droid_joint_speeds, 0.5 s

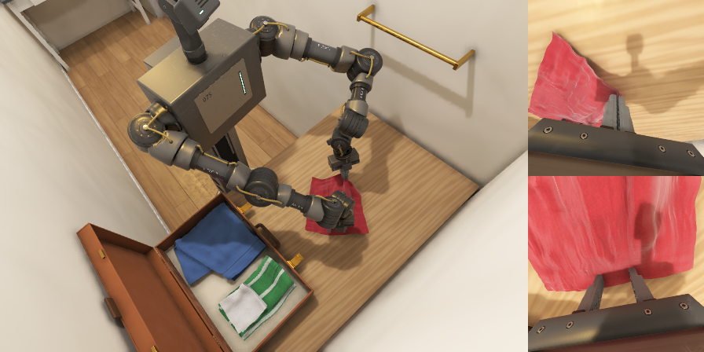R joints 59 -16 -43 18 -55 -62 139, 604 3 794, 7 -8 -99, 77 64 0, 44. L joints 68 34 -91 104 -71 -31 120, 505 196 856, 24 -8 -97, 56 83 7, 2. Torso joints 810. Base. Camera 749 -359 1927, -41 28 -87, 74 66 -14

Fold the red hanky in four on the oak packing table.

[0.00, 0.00, 0.00, 0.00, 0.00, 0.00, 0.00, 0.60, 0.01, 0.07, 0.03, 0.10, 0.02, 0.12, -0.18, 0.63, 0.000, 0.000, 0.000, 0.000]
